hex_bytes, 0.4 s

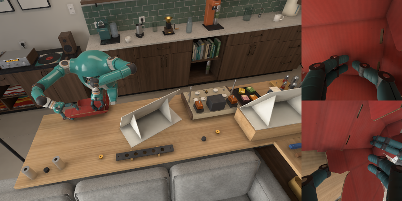R -647 929 890, 77 63 0, 53 -64 56, 68, tips 0 -43 146, 12 42 147, -12 42 147. L -490 966 968, -14 98 -15, 99 15 4, 7, tips 0 9 142, 12 -14 145, -12 -15 146. Base. Camera 1854, -5 68 73, 100 7 0

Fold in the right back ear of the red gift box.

8B8A4C81E6B27468377548007FD7F0800800800800800800800800800800800800E22800816800800800800800800800800800800
